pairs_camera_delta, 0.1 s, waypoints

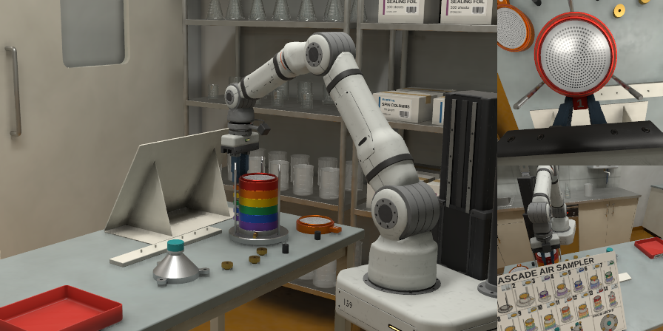R -24 32 2098, -1 98 20, -61 15 -78, 23. Base. Camera 621, 0 -98 -20

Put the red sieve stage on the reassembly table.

position x=+0 y=-5 z=-1 rotation rx=-0.2 ry=-0.8 rz=-0.4 grip=-23 | base forward=+0 left=+0 turn_left=+0.0
